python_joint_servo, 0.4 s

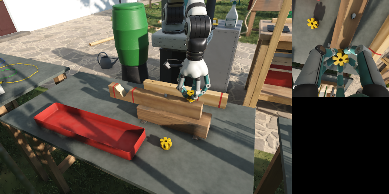R joints -27 34 94 0 52 -116, 568 264 183, 0 -1 -100, -80 60 0, 40, tips 0 -25 146, 28 -9 146, 17 24 146, -17 23 146, -23 -9 145. Torso joints 719. Base. Camera 1178 403 584, -72 -41 -56, -46 89 -6
arm.servo_j([-0.480, 0.595, 1.646, -0.004, 0.901, -2.019])
arm.gripper.move(0.040)
arm.move_thumb(0.000, -0.025, 0.146)
arm.move_index(0.028, -0.009, 0.146)
arm.move_middle(0.017, 0.024, 0.146)
arm.move_ring(-0.017, 0.023, 0.146)
arm.move_little(-0.023, -0.009, 0.145)
torso.move(0.719)
base.move(0.000, 0.000, 0.000)

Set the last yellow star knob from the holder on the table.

arm.servo_j([-0.496, 0.567, 1.642, -0.004, 0.936, -1.914])
arm.gripper.move(0.025)
arm.move_thumb(0.000, -0.017, 0.142)
arm.move_index(0.012, -0.003, 0.139)
arm.move_middle(0.008, 0.012, 0.140)
arm.move_ring(-0.007, 0.012, 0.140)
arm.move_little(-0.014, -0.002, 0.140)
